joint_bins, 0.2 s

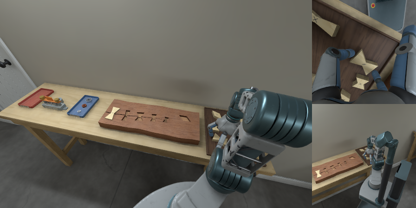R joints 70 -26 -9 138 0 51 -81, 292 -320 31, 0 0 -100, 79 62 0, 76, tips 0 -48 158, 124 0 138, 0 47 157, -124 0 138. Torso joints 528. Base. Camera 19 136 647, 70 -23 -67, -31 -95 0

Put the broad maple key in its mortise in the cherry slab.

128 128 129 128 128 127 128 121 128 128 128 128 128 128 128 128 128 128 128 128 128 128 128 128
